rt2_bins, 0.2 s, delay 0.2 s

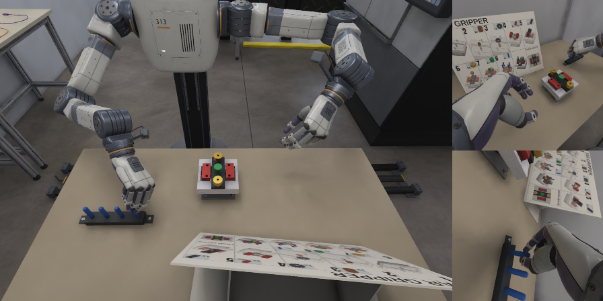R 686 -75 61, 52 -29 -80, 49 87 0, 1, tips 15 34 124, 16 56 125, 6 43 73, -10 40 65, -21 39 58. L 529 334 165, -15 -56 -82, -97 25 0, 32, tips 15 -23 124, 24 -71 125, 6 -71 125, -10 -40 66, -21 -39 59. Camera 980 152 607, -67 2 -74, 2 100 1

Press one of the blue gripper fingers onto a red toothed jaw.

0 128 129 143 128 128 133 255 128 127 129 127 129 129 128 128 127 128 128 128 128 128 128 128 128 128 128 128 128 169 128 128 128 128 128 128 128 128 128 128 128 128 128 128 128
